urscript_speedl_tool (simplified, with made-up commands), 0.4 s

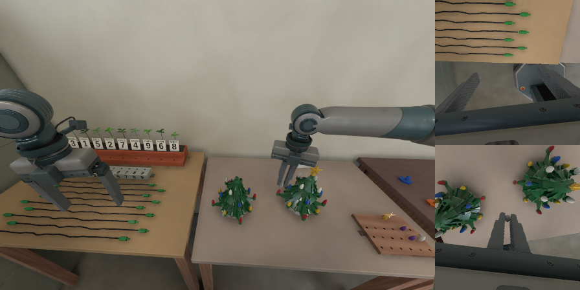R 248 433 369, 1 100 0, 93 -1 -38, 12. L -343 358 234, 0 100 0, 99 0 12, 128. Base. Camera 1372, 0 58 82, 100 0 0

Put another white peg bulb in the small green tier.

right: speedl(in_tool([-0.002, -0.242, 0.002, 0.00, 0.00, 0.14]), a=5)
right: rq_move(234)
left: speedl(in_tool([0.000, -0.001, 0.000, 0.00, 0.00, 0.00]), a=5)
left: rq_move(0)
set_base([0.000, 0.000, 0.000])
